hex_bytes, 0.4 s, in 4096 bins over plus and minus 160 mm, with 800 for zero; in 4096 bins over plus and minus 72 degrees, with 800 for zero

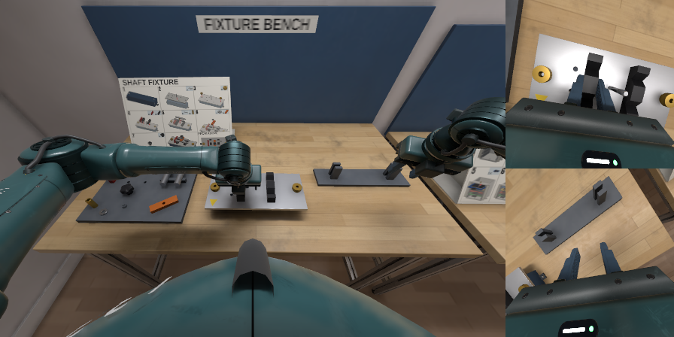R 398 339 321, 17 91 37, 92 -1 -40, 38. L -34 422 343, 0 90 44, 100 0 -1, 23. Base. Head 0 46. Camera 492, 0 72 70, 100 0 0

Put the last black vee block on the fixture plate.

800800800800800800A6D7D67FC861800800800FF6800800800800800
